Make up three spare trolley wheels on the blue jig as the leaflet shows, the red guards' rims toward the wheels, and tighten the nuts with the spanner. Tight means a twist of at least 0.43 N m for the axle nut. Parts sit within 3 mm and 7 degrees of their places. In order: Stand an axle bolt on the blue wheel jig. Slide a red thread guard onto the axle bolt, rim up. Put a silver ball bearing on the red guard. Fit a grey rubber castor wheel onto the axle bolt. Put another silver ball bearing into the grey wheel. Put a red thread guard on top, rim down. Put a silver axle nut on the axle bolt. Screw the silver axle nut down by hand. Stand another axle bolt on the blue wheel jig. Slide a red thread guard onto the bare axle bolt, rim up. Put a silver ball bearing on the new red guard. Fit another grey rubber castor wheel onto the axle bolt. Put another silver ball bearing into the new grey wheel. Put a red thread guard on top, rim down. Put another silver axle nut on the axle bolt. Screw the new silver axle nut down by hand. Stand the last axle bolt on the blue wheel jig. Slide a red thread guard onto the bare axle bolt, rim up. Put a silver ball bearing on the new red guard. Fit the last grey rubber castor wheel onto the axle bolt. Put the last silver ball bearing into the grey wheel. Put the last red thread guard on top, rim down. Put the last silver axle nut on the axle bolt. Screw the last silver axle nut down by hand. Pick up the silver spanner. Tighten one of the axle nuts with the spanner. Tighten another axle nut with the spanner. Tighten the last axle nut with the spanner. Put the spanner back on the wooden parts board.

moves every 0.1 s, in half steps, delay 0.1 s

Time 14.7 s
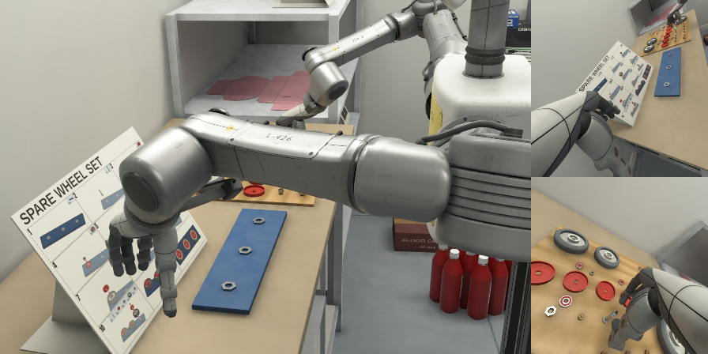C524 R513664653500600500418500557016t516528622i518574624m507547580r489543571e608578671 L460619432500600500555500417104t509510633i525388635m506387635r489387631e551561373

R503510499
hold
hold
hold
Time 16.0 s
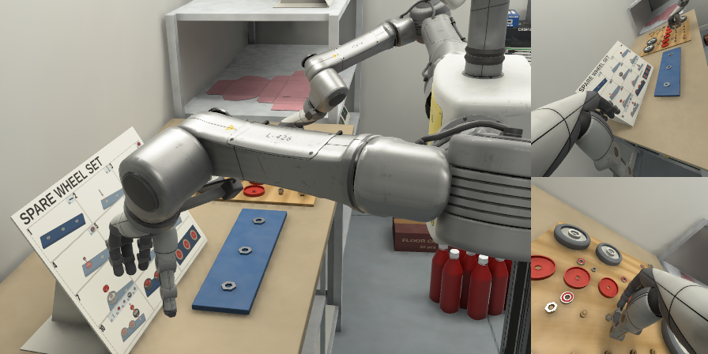C524 R513666653499600500418500557000t518540623i519563624m507547580r489543571e608580671 L460619432500600500555500417104t509510633i525388635m506387635r489387631e551561373

Rt501505500i501495500
Rt500503499i500497498
Rt500505497i500495496m500500497r500500498
Rt501507497i501493496r500500497
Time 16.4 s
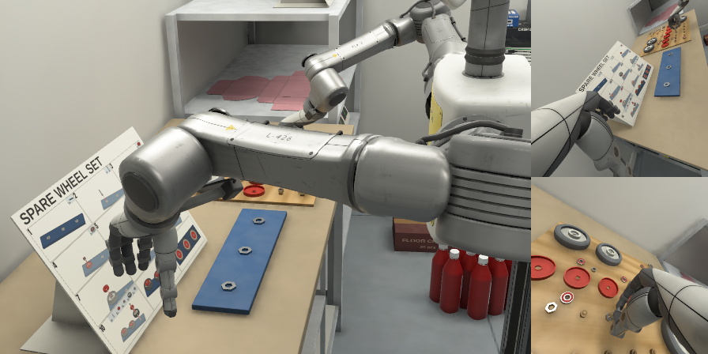C524 R513666653499600500418500557000t518542623i519561624m507547579r489543570e608580671 L460619432500600500555500417104t509510633i525388635m506387635r489387631e551561373

Rt500506497m500500496r500500497
Rt500507497m500500497r500500497
Rt501507498m500500497r500500497
Rt501507498m500500497r500500497
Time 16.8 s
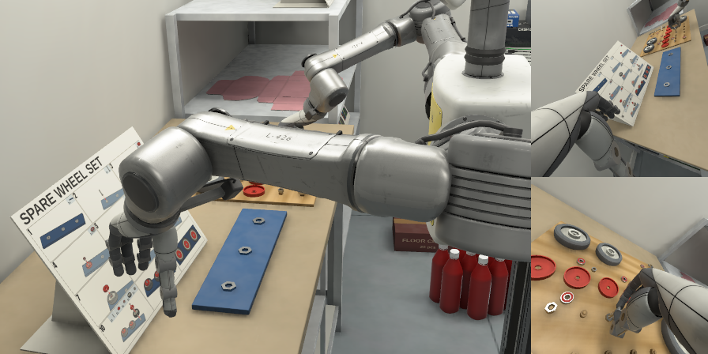C524 R513666653499600500418500557000t518542622i519561624m507547575r489543566e608580671 L460619432500600500555500417104t509510633i525388635m506387635r489387631e551561373

hold
Rt500506498m500500497r500501497
R503492499
R501482498t500506498m500500497r500501498
R498472487
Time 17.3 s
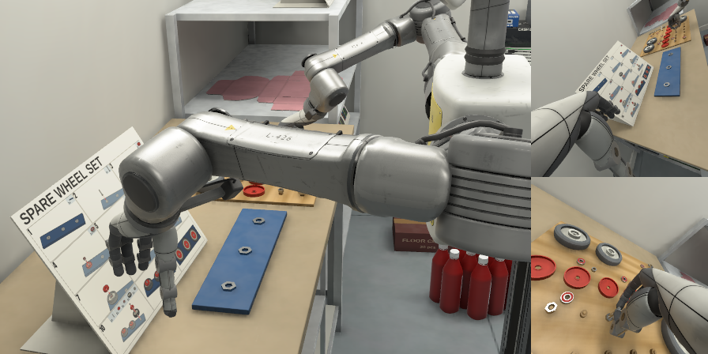C524 R513665653499600500418500557000t518542622i519561624m507547571r489544562e608578671 L460619432500600500555500417104t509510633i525388635m506387635r489387631e551561373

R495470466m500501498r500501498
R489476442
R483486421
R480494410m500501499r499501500
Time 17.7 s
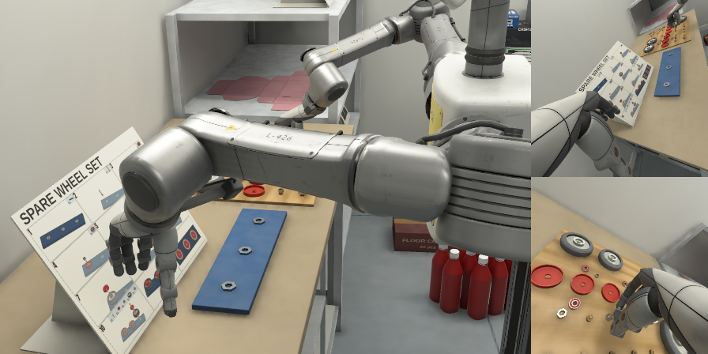C524 R511660645499600500418499557000t518542622i519561624m507548569r489545560e604585672 L460619432500600500555500417104t509510633i525388635m506387635r489387631e551561373

R480498407502500501500
R481498406
R481498406
R481498406
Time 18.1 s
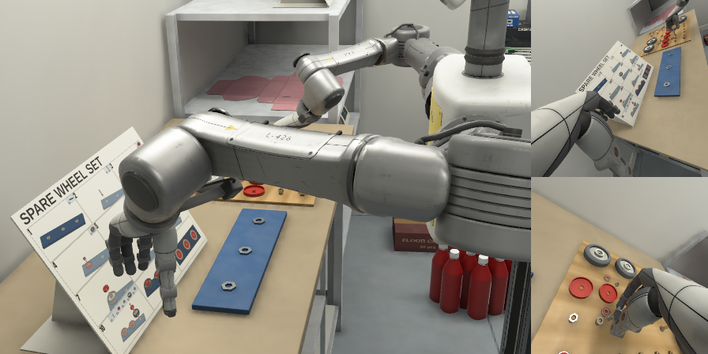C524 R507660626499600501418499557000t518542622i519561624m507549568r488546560e588603673 L460619432500600500555500417104t509510633i525388635m506387635r489387631e551561373

R481500409
R481500409500500500500
R480498407e386552456
R481498406502500501500e378518453
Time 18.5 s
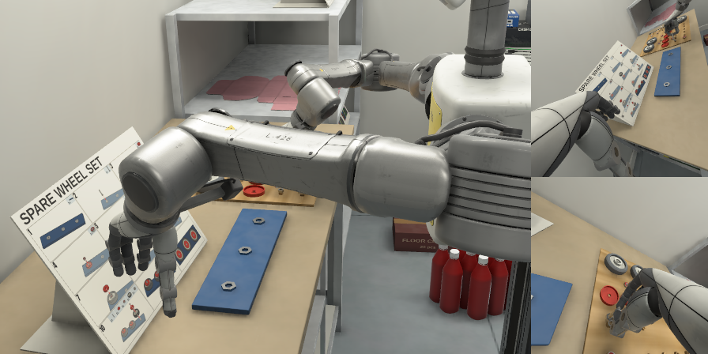C524 R502660607499600500418498558000t518542622i519561624m507549568r488546560e566616666 L460619432500600500555500417104t509510633i525388635m506387635r489387631e551561373

R481498406e374488446
R480498407e377470440
R480498407500500500500e381462434
R481498409e388458426
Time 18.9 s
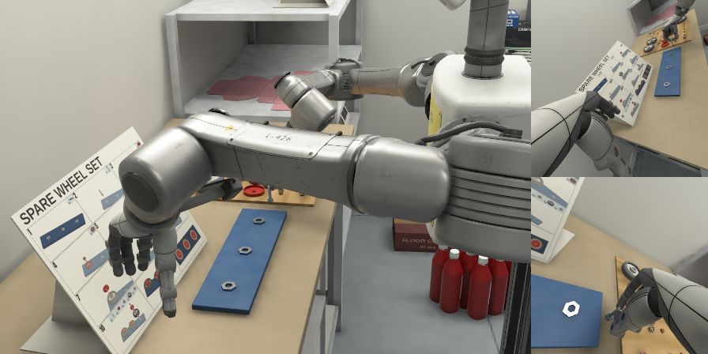C524 R497660588498600502418497558000t518542622i519561624m507549568r488546560e541612654 L460620432500600500555500417104t509510633i525388635m506387635r489387631e552561373

R483498410499500502500e396450421
R481498409e403446414
R481496409500500500500e408440405
R481496409e417436402
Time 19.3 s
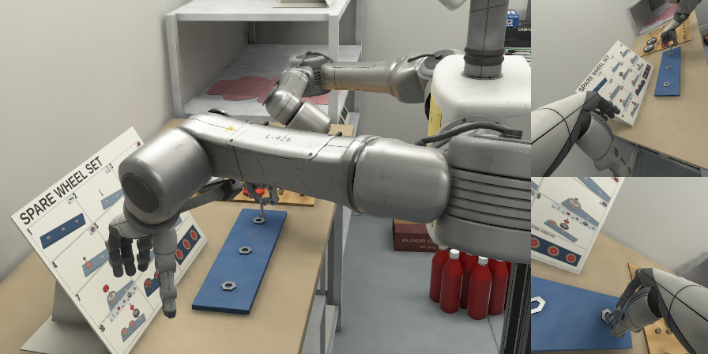C524 R493660569497600502419496558000t518542622i519561624m507549568r488546560e520601636 L460620432500600500555500417104t509510633i525388635m506387635r489387631e552561373

R482498411500500500500e428434399
R482496411e438432391
R483496410e448428386
R481492409499500502500e458424385
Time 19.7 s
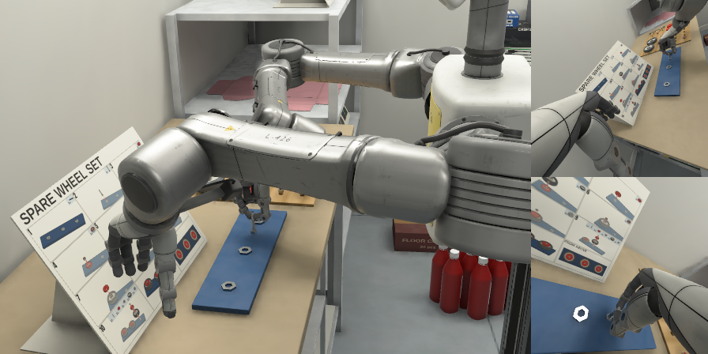C524 R489660550497600503419496558000t518542622i519561624m507549568r488546560e506587614 L460620432500600500555500417104t509510633i525388635m506387635r489387631e552562373

R480486410e470432389
R481474413e481434394
R483468417500500500500e489450408
R483464417e492474418
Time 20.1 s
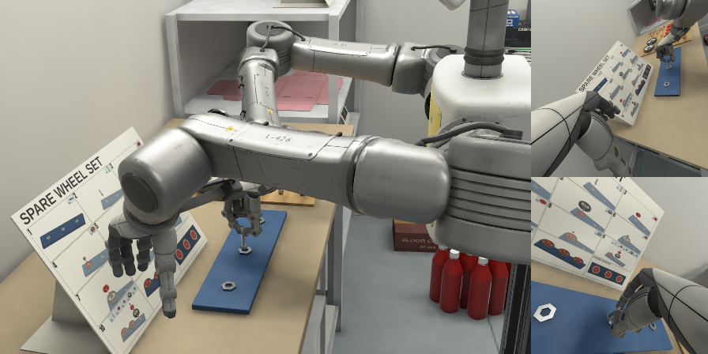C524 R484657532496600503419495558000t518542622i519561624m507549568r488546560e501574592 L460620431500600500555500417104t509510633i525388635m506387635r489387631e552561373

R483472417
R485482422499500502500
R487492433t500507497
R492496453
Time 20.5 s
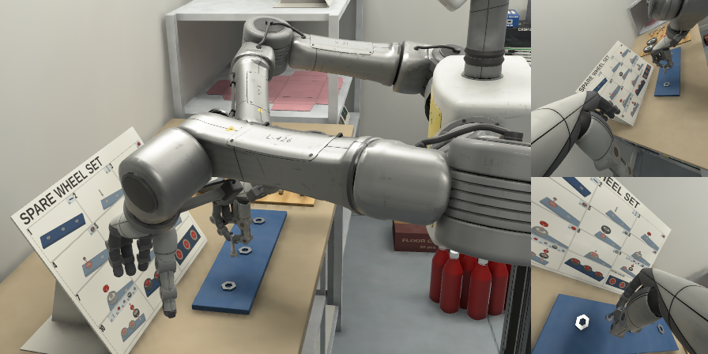C524 R480652515496600504419494559000t518542622i519561624m507549568r488546560e500573577 L460620432500600500555500417104t509510633i525388635m506387635r489387631e552562373

R496498472
R498498487
R500498496
R502498497
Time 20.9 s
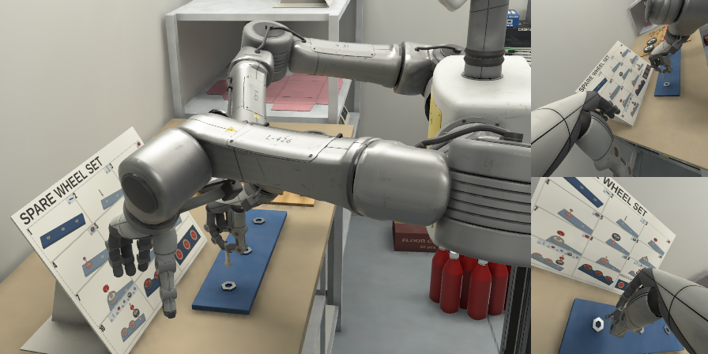C524 R478652509495600503419494559000t518543622i519561624m507549568r488546560e500574573 L460620432500600500555500417104t509510633i525388635m506387635r489387631e552562373

hold
hold
hold
hold
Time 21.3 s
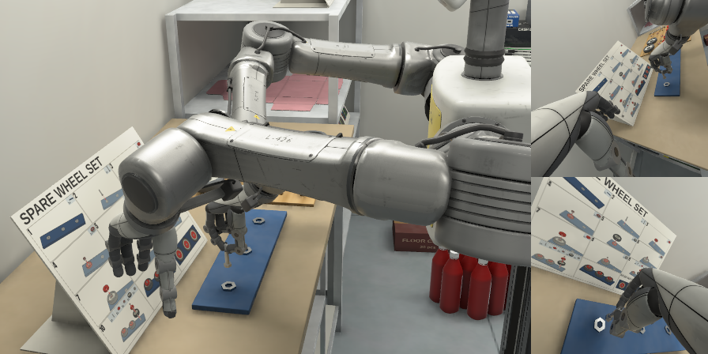C524 R479652509495600503419494559000t518543622i519561624m507549568r488546560e500574573 L460620432500600500555500417104t509510633i525388635m506387635r489387631e552562373

hold
hold
R502498504
hold
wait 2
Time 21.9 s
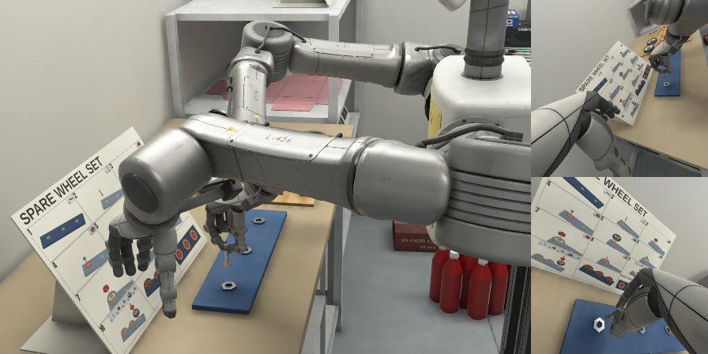C524 R479652509495600503419494559000t518543622i519561624m507549568r488546560e500574573 L460620432500600500555500417104t509510633i525388635m506387635r489387631e552562373

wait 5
R503514502500498500500
R502532504502496501500
R501544503501494503500
R501544503501492503500
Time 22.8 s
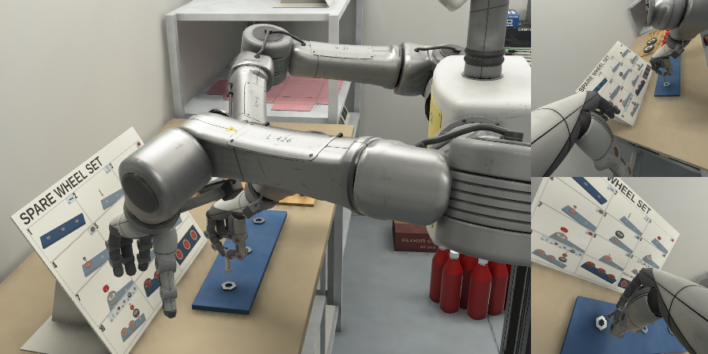C524 R478658509495600504418493557000t518543622i519561624m507549568r488546560e499577573 L460620432500600500555500417104t509510633i525388635m506387635r489387631e552562373

R502534504
R502524504
R502516501
R502512501t500506498i501493497
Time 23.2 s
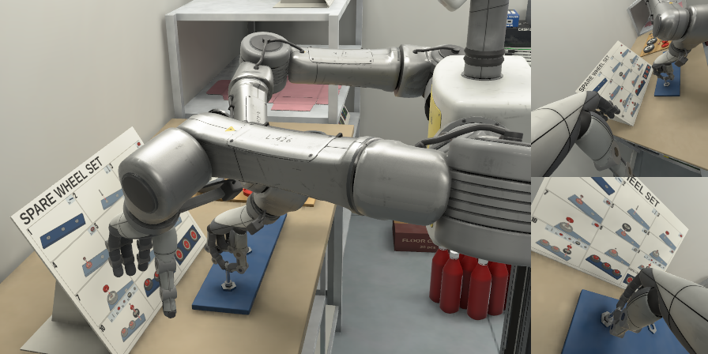C524 R478664510494600504416493554000t518543622i519561624m507549568r488546560e499580572 L460620432500600500555500417104t509510633i525388635m506387635r489387631e552562373

R503506502
R503502502
hold
hold
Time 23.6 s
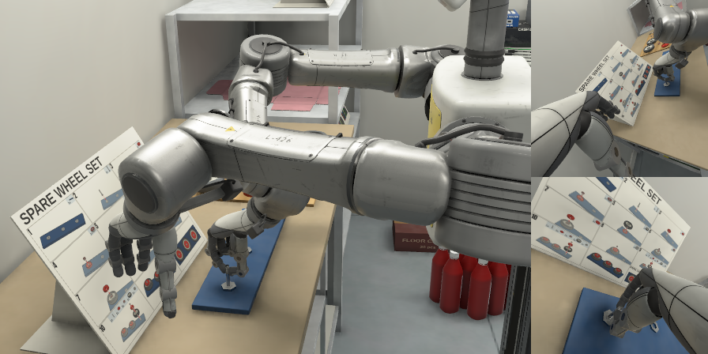C524 R478665510494600504416493554000t518542622i519561624m507549568r488546560e499581572 L460620432500600500555500417104t509510633i525388635m506387635r489387631e552562373

Rt500503499i501496499
R502498501500502500500t500499500i500499500
Ri500501500
hold
Rt500499500i500501500
Ri500501500
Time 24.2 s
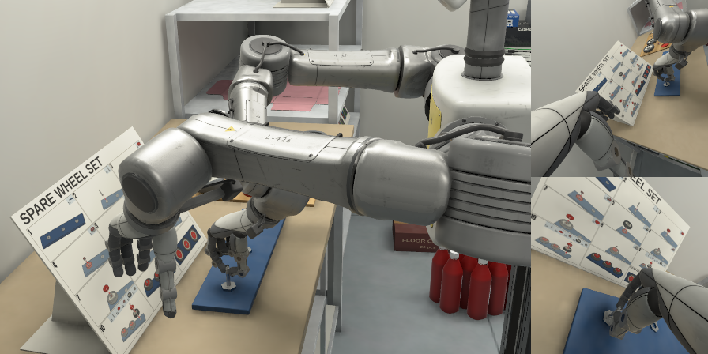C524 R478665510494600504417493555000t518541622i519563624m507549568r488546560e499581572 L460620432500600500555500417104t509510633i525388635m506387635r489387631e552562373

R502496501t499495500i499505500m500500501
R502492504t499491500i499508500m500499505r500498505
R502478508t498489500i498510500m500499506r501499506
R505466519t498489500i499510499m500500506r501499506
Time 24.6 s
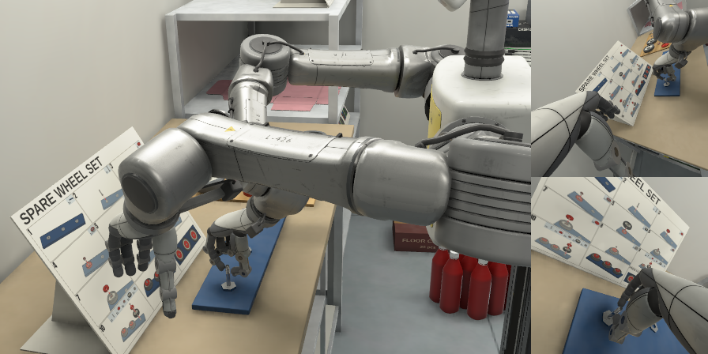C524 R478663510494600504417493555011t517532622i518571624m507548572r489545565e499580573 L460620431500600500555500417104t509510633i525388635m506387635r489387631e552562373

R506462551t498489500i499510499m500500506r500499505
R509466588500498500500t498489501i499510502m500499505r500499504
R511478612498498499500t498489505i499510506m500499504r500499503e512478611
R511488620t498490506i500509507e517486617
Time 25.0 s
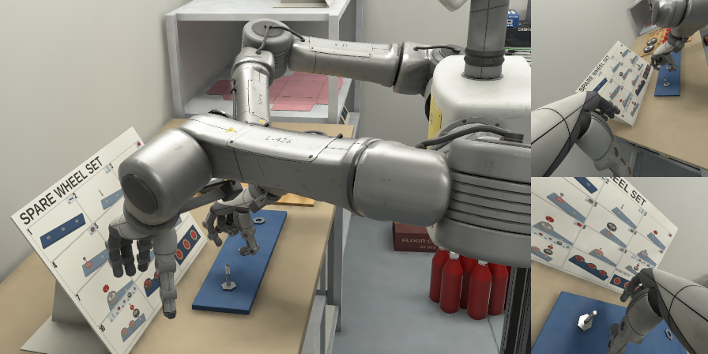C524 R480657525494600503416493554032t514518624i516585627m507547579r489544570e501573588 L460620432500600501555501417104t509510633i525388635m506387635r489387631e552562373

R510496621499500497500i500505504
R511498620500500496500
R512498621t500498500
R512498621499500497500t500500501
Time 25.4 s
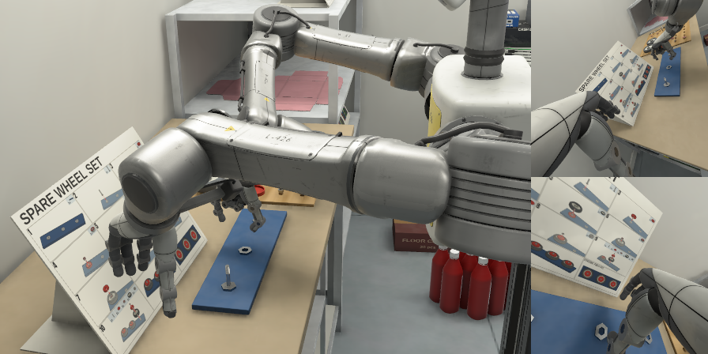C524 R482657550495600502416495554041t513512629i516590631m507547580r489543571e508570612 L460620432500600501555500417104t509510633i525388635m506387635r489387631e552561373

R511498622499500497500
R510498621499500497500t500501500
R510498621499500497500
R511500620
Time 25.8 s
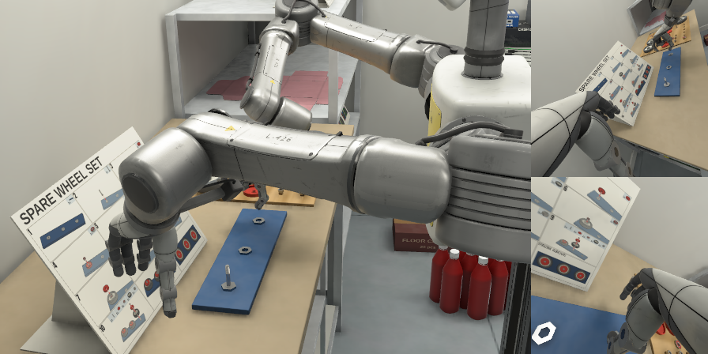C524 R484657574497600501416497554040t513513629i516590631m507547580r489543571e523568636 L460620432500600501555500417104t509510633i525388635m506387635r489387631e552561373

R512498621499500497500
R512498621499500497500
R511500620
R512502618499498497500e600492562
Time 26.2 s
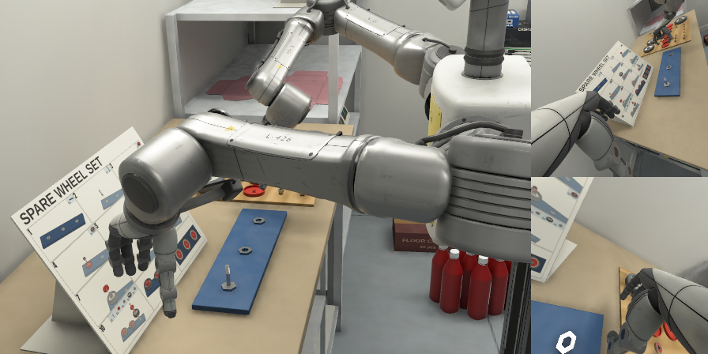C524 R486657599499600501415499553040t513513629i516590631m507547580r489543571e543566654 L460619432500600501555501417104t509510633i525388635m506387635r489387631e552561373

R509508607
R508514590
R505520557
R504520528
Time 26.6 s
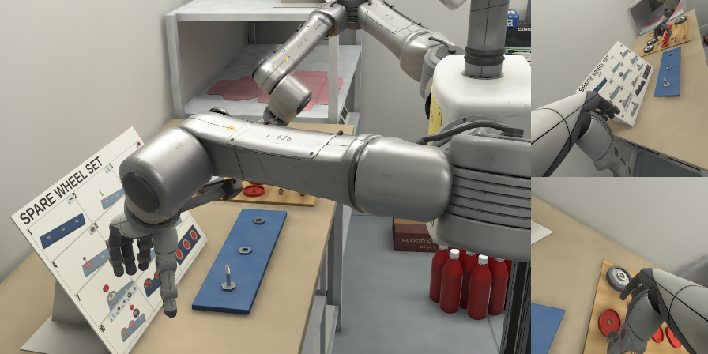C524 R488660617500600500415500553040t513513629i516590631m507547580r489543571e558567662 L460619432500600500555500417104t509510633i525388635m506387635r489387631e552561373

R502512508
R502506501
hold
hold
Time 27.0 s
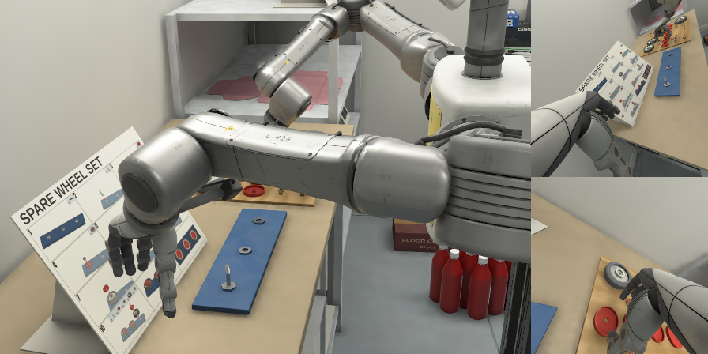C524 R488662618500600500415500553040t513513629i516590631m507547580r489543571e559568662 L460619432500600500555500417104t509510633i525388635m506387635r489387631e552561373

hold
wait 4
R501512498
R501526498
R502542501
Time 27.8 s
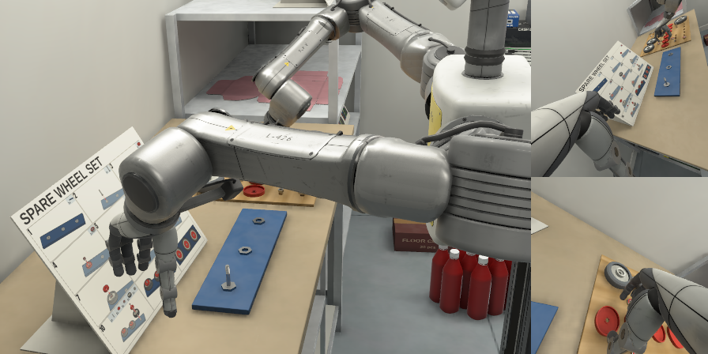C524 R488664617500600500415500553040t513513629i516590631m507547580r489543571e557569662 L460619432500600500555500417104t509510633i525388635m506387635r489387631e552561373

R502548501
R503542499
R502526501
R502510501
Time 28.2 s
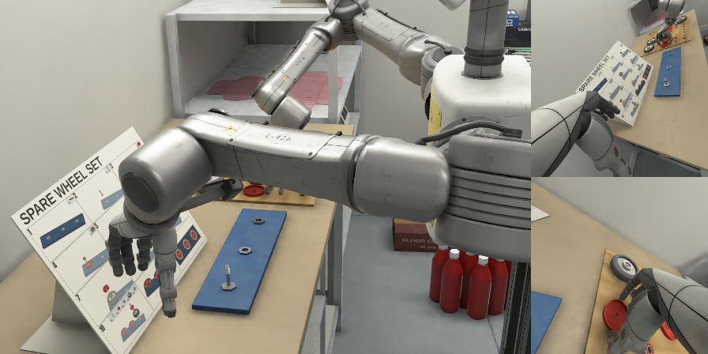C524 R487672617500600500415500553040t513512629i516590631m507547580r489543571e554573662 L460619432500600500555500417104t509510633i525388635m506387635r489387631e552561373

hold
R502508501t500499500
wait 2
Rt500502498i500498498
Rt501505495i500495495
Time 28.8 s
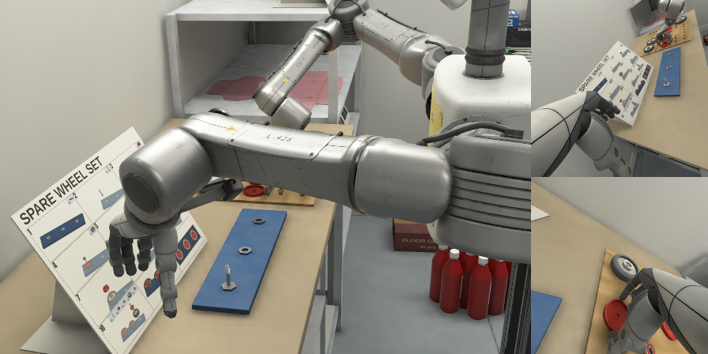C524 R487672617500600500415500553040t513512628i516590630m507547580r489543571e554574662 L460620432500600500555500417104t509510633i525388635m506387635r489387631e551561373

Rt501506495i500491494
Rt501504496i500495496
Rt500501502i501499501
Rt500502503i501496501m500500498r500500498
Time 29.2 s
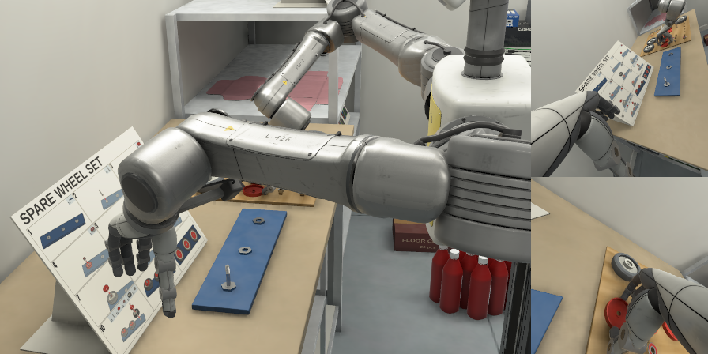C524 R487673617500600500415500553034t514516624i516585625m507547580r489543571e554574662 L460620432500600500555500417104t509510633i525388635m506387635r489387631e552561373

Rm500500496r500500497
Rt500504500i500495499r500500497
Rt500504499m500500497r500500497
Rt500504499m500500497r500500497
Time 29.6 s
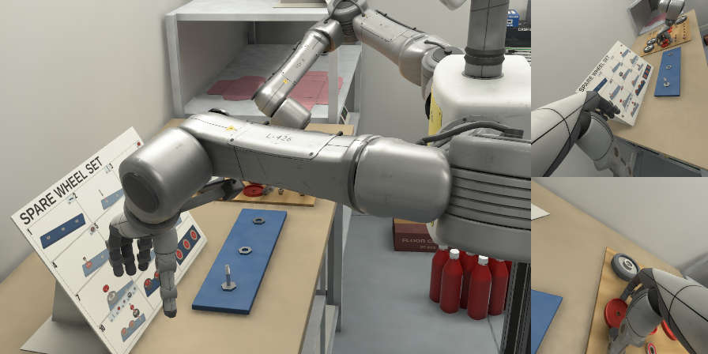C524 R487673617500600500415500553033t514516626i516584626m507547576r489543567e554574662 L460620432500600500555500417104t509510633i525388635m506387635r489387631e552561373

Rt500504500m500500497r500501497
R502498501
R502490501
R502480497
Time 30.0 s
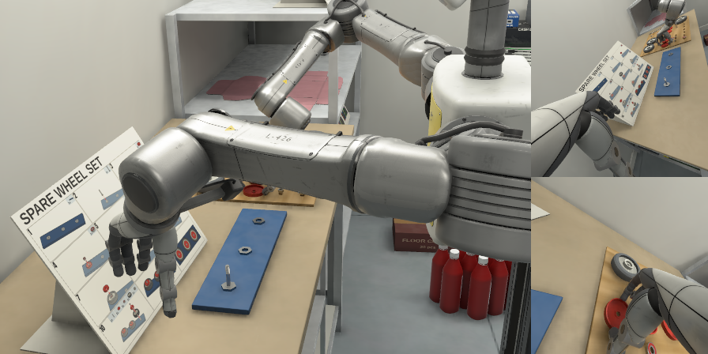C524 R487673617500600500415500553033t514516626i516584626m507547573r489544564e554574662 L460620432500600500555500417104t509510633i525388635m506387635r489387631e552561373

R501474479t500504499m500501499r500501499e487484490
R499478460
R497486432500496500500
R494494414500492500500
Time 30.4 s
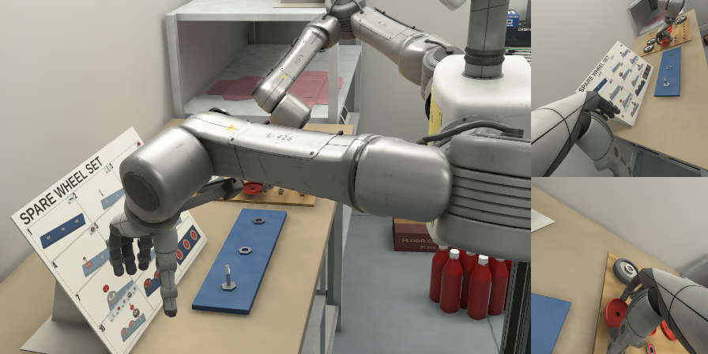C524 R487669610500600500415500552033t514516625i516584626m507548572r489545563e549572659 L460619432500600500555500417104t509510633i525388635m506387635r489387631e552561373

R492498406500490500500
R493500404498490499500
R495498405498490499500e425508442
R495498405498492499500
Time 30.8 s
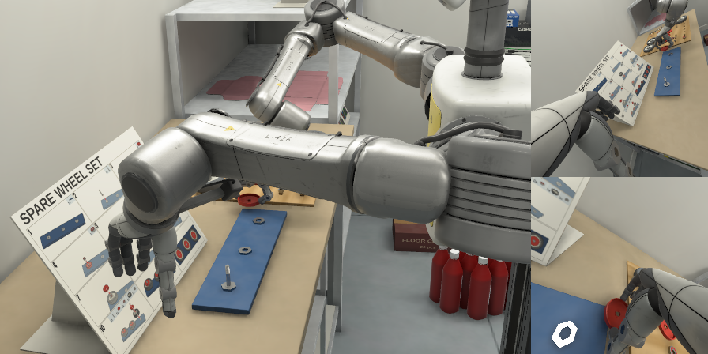C524 R485668590500600500411500546033t514516625i516584626m507548572r489545563e534574649 L460620432500600500555500417104t509510633i525388635m506387635r489387631e552561373

R495498405500492500500
R493500404500490500500
R492500406498490499500
R493498404498490499500
